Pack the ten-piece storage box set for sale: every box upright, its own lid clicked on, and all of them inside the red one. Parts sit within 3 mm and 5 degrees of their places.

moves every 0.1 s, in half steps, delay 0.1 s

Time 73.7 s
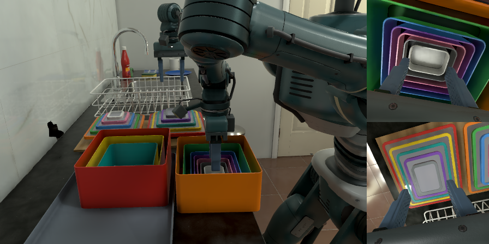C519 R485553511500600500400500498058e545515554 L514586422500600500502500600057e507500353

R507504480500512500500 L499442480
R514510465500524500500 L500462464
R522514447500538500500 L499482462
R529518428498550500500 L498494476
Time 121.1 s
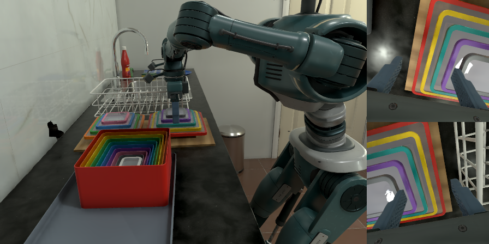C519 R486582543501600500496500600071e537521598 L488582494500600499497501600078e503506424

R500502494 L500502506
R501500492 L499498508
R501500492498500500500 L499498508
R501500492 L499500508502500500500
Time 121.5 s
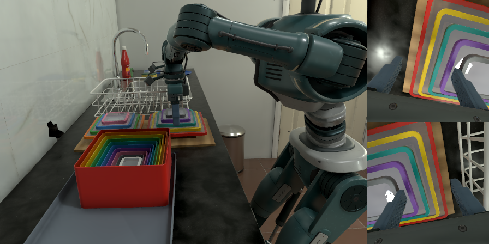C519 R486584542501600501496499600070e536521597 L488584495500600499497501600078e503507425

hold
hold
R499474490e498484498 L500474502
R497448482 L496448494
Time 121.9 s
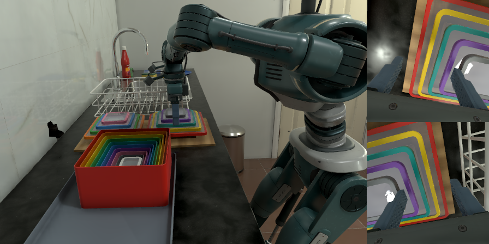C519 R486583542501600501497499600070e536521597 L488584495500600499497501600077e503507426

R492440463 L491438477
R488446445 L487444457
R479460422498500500500 L478460436
R472476404 L471476418
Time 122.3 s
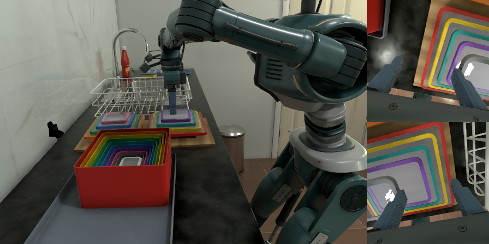C519 R484572534501600501497499600070e531516594 L486572487500600499497501600077e504501419

R469488394 L468488406502502500500
R469496390e429482421 L469494402e516494415
R471500390496502500500 L468498404e519496419
R469498390 L469498402502502500500
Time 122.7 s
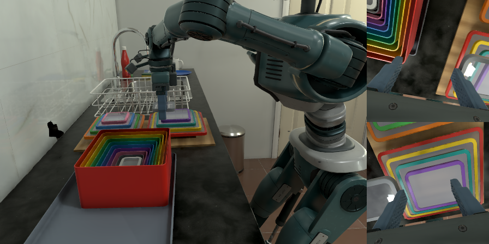C519 R477570512501600501497499600070e516512579 L479570466500600499498501600077e507499401

R467498388 L467500400
R467498388498500502500 L467500400
R469498388 L469500400
R469498388496502502500 L469498402502502500500
